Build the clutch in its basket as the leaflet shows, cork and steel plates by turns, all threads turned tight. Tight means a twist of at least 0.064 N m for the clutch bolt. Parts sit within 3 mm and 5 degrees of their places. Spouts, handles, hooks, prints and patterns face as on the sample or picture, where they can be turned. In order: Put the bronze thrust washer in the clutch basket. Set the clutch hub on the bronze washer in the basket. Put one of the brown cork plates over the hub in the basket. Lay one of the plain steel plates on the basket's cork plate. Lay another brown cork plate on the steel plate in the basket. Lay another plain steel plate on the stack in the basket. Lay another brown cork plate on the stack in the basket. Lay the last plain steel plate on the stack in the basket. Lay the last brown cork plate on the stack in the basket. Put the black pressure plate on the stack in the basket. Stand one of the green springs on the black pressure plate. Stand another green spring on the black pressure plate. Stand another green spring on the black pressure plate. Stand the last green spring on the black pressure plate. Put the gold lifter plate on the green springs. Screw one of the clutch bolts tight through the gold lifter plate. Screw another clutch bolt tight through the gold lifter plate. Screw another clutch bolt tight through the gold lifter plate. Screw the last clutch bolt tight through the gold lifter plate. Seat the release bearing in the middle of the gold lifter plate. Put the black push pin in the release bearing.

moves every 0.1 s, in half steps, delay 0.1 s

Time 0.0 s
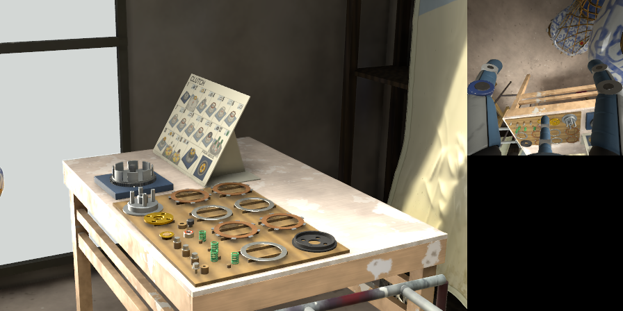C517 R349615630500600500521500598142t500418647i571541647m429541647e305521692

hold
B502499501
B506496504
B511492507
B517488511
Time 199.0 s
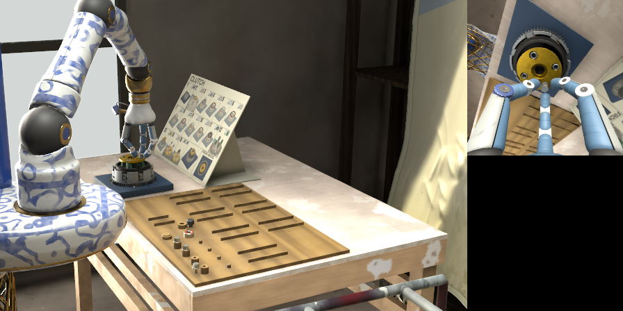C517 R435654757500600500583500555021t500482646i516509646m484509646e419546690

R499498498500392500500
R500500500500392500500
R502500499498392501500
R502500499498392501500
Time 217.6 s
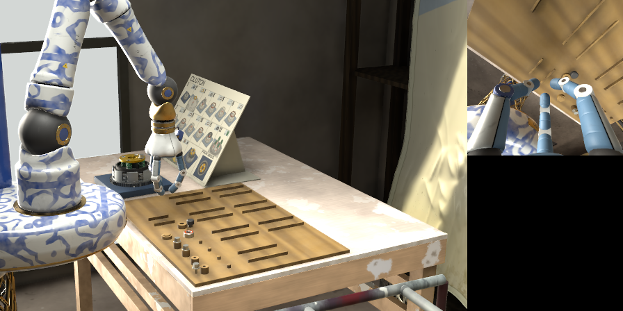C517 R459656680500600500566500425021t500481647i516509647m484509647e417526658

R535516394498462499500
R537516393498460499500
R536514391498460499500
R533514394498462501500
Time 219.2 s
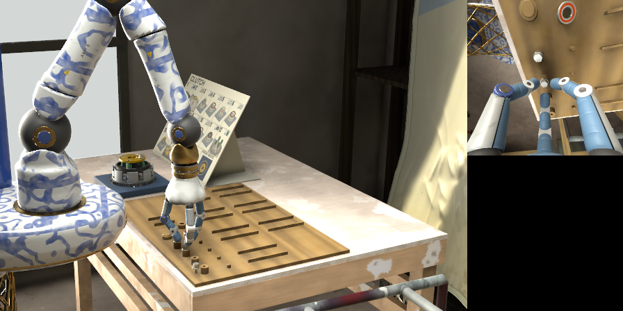C517 R475667632500600500597500476021t500481647i516509647m484509647e439531639

R499508498
R497516497500498500500
R498520499
R500520500
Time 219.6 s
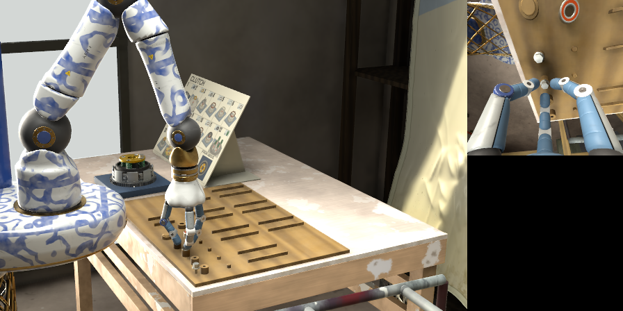C517 R475669631500600500597500477021t500481647i516509647m484509647e441532639

R500512500
hold
hold
R500500500t500503500i497498500m502499500
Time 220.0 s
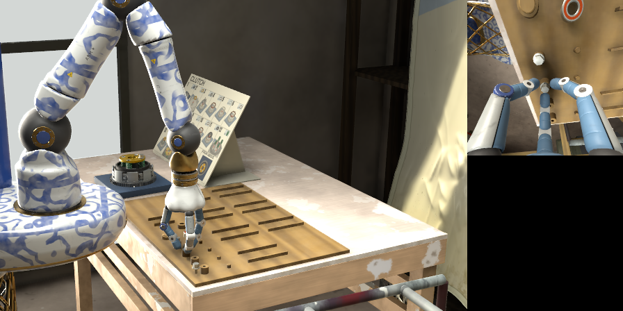C517 R475672631500600500597500477021t500481647i516509647m484509647e443533639

Rt500505500i495497500m504498500
Rt500506500i495497500m504498500
Rt500506500i494497499m505498500
Rt500505500i494497499m505498500
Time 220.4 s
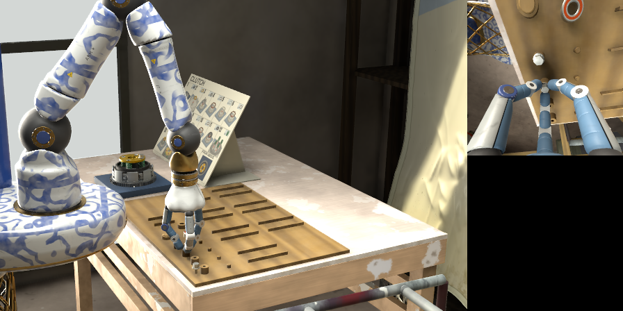C517 R475672631500600500597500477012t500486647i511507647m487507647e443533638

Rt500501500i499499500m502499500
Rt500504498i495496497m504497497
Rt500507496i491494494m508495495
Ri490494494
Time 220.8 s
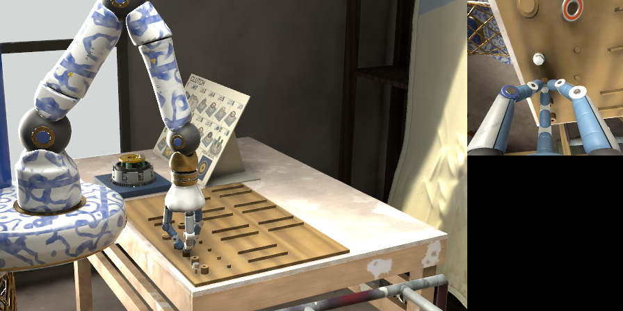C517 R475672631500600500597500477009t500488647i510506647m488507647e443533639

Rt500507496
Ri492495495
hold
Rm508496495
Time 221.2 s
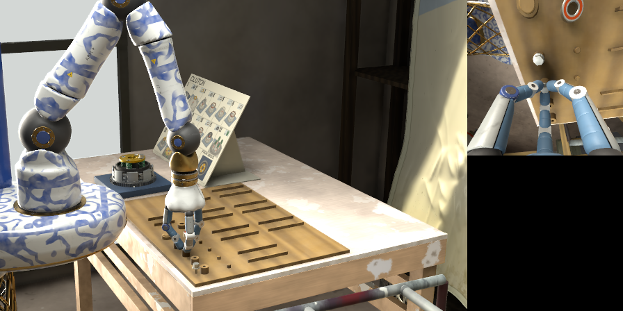C517 R475672631500600500597500477008t500488646i509506647m488506647e443533638

R500498500
R500492500
R500482500
R500474500
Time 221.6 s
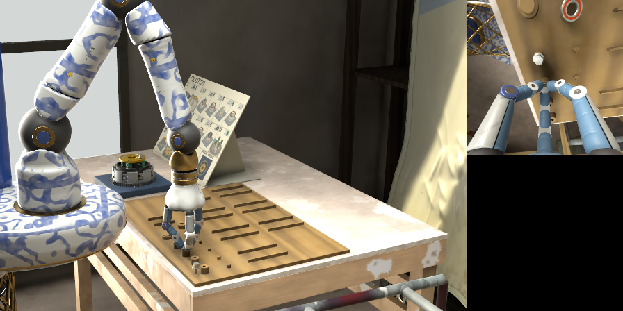C517 R475671631500600500597500477008t500488646i509506647m489506646e443533639

R500470500
R497462505
R495454512500498500500
R492464521500492500500
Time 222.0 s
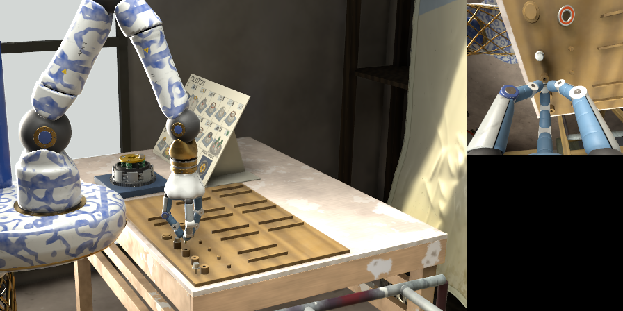C517 R474663632501600500597499477008t500488646i509506647m489506646e436530639

R489482533500484500500
R483490555500476500500
R474490574501470502500
R469488586501466502500
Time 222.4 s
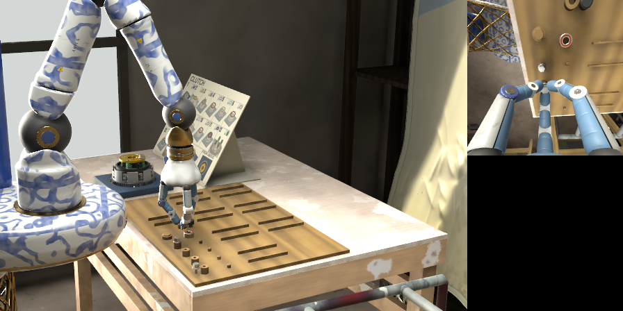C517 R471659641501600500600499491008t500488646i509506647m489506646e429527641

R467488593500464500500
R466486596500462500500
R466486596500462500500
R468488595502462501500
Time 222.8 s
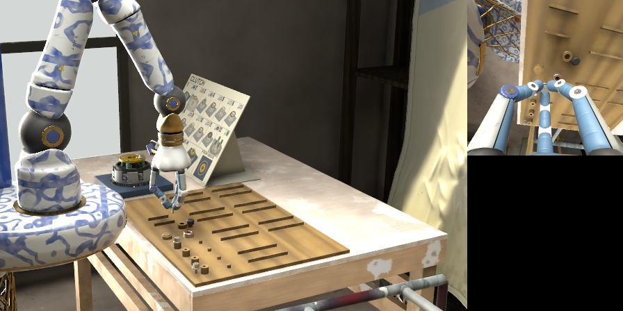C517 R465656661501600499598499518008t500488646i509506647m489506646e423525646

R468488595502462501500
R468486595501462502500i493494495m508497496
R468486595501464502500
R468486595502464499500
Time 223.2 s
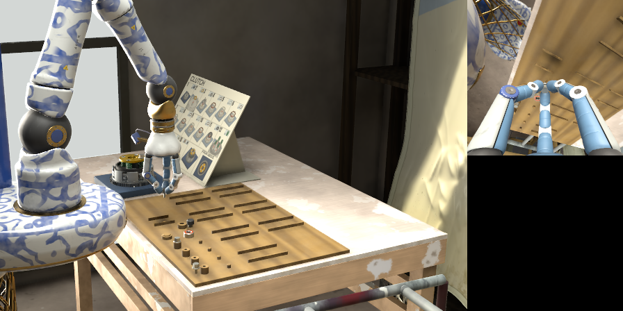C517 R458653682501600499590500544008t500488646i510506646m489507646e419525651

R468488595502462499500
R468488595502462501500
R469488597502462501500
R468486595501462502500
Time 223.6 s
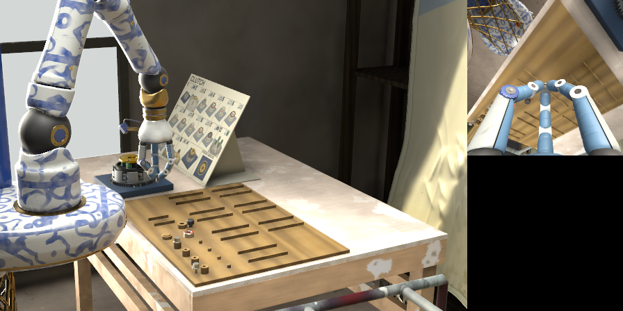C517 R451651702501600500574500567008t500488646i510506646m489507646e419527657

R467486593500462500500e498516542
R467488593502464499500e497518545
R467488593502464501500
R472490581501462502500
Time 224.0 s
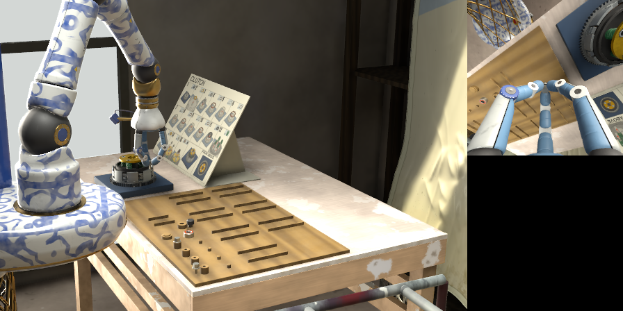C517 R444648722501600500553500585008t500488646i510506646m489507646e419530666

R477492570500464500500
R479492563502470499500
R478494565502476499500
R473496579502474499500
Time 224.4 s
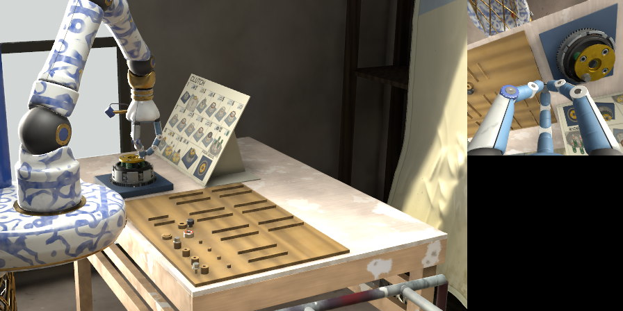C517 R439646738500600500531500595008t500488646i510506646m489507646e420534674

R467496593502470499500
R467498593501468502500
R471500584501468502500
R478508565502474499500
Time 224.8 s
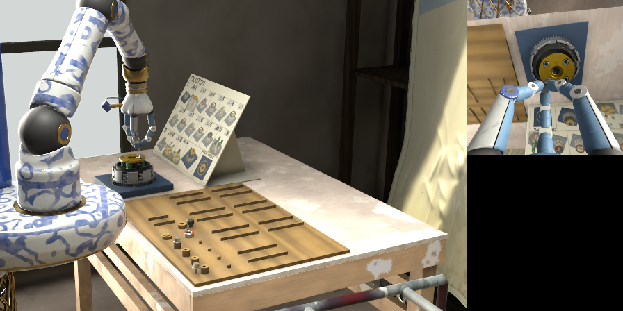C517 R433646756500600499509501600008t500488646i510506646m489507646e421542685

R485514546502480499500
R491522526
R497524511i492494496m507495497
R499516502502500499500
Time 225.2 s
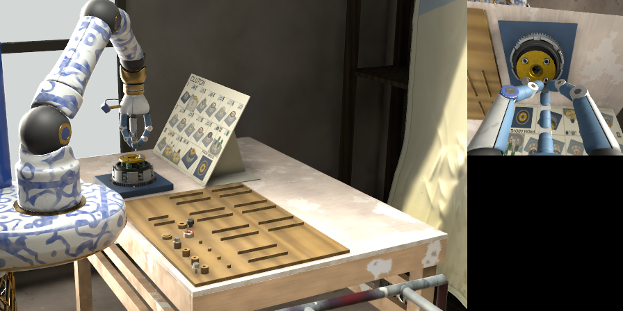C517 R430650765500600499498501600008t500488646i510506646m489507646e421550693

hold
hold
hold
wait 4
R502500499502500501500
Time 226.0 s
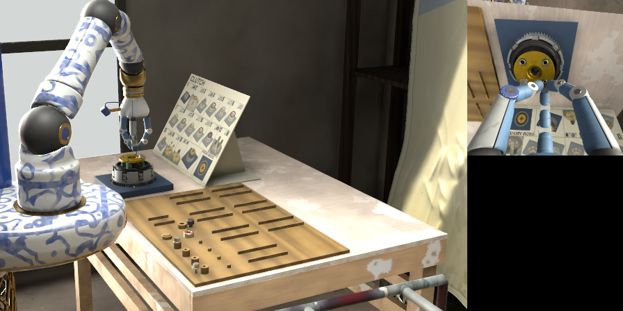C517 R430651765500600500498500600008t500488646i510506647m489506646e421550693

R502502499
R502504499m508496495
R500506500
R500506500
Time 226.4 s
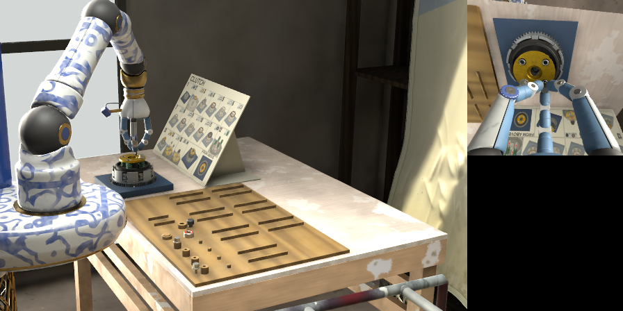C517 R430652765499600501498499600008t500488646i510506647m489506646e421550693

hold
hold
hold
R500500500500454500500t500509495i488492493m511494494
R499502498500410500500t500511495i487491492m513493493
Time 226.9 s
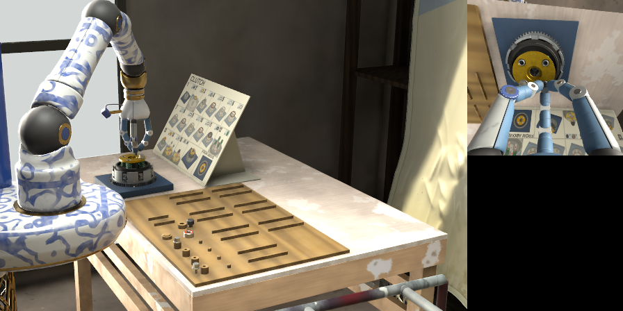C517 R430652765499600501498499600008t500488646i510506647m489506646e421551693

R501502498500392500500
R502502499500390500500
R502500499500390500500
R502502499500392500500
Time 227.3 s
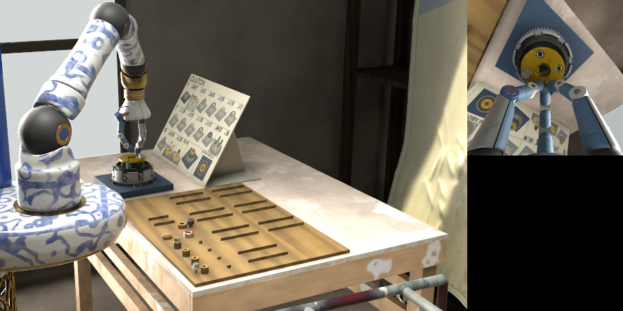C517 R430653765499600501432499573007t500489646i509506647m489506646e427552693

R500502500500392500500
R500502500498390501500
R500502500498390501500
R502500499500390500500
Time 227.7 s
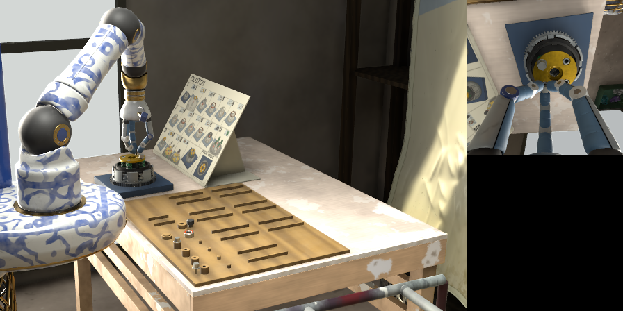C517 R430653765499600499400499502007t500489646i509506647m489506646e433556692

R500500500500390500500
R500502500500390500500
R502504501500392500500
R501502502501392502500
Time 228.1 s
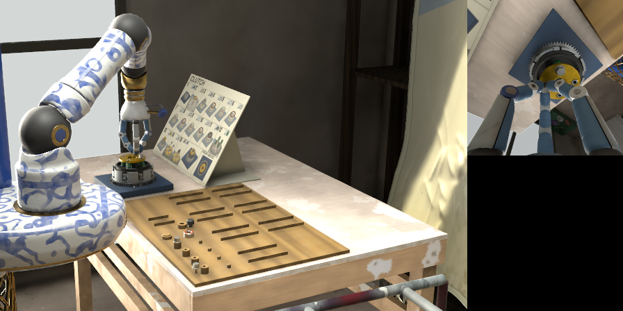C517 R430654765500600498430499429007t500489646i509506647m489506646e438559692

R500500500500390500500
R500500500500396500500
R500502500500434500500
R500500500500484500500
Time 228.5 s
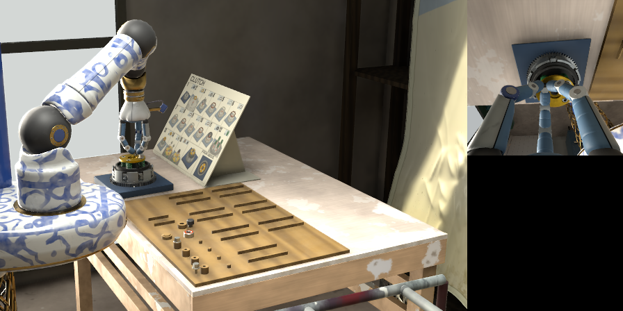C517 R430654766501600499501499400007t500489646i509506647m489506646e443563691

R500500500500542500500
R500500500500584500500
R499500498500604500500
R499500498500608500500
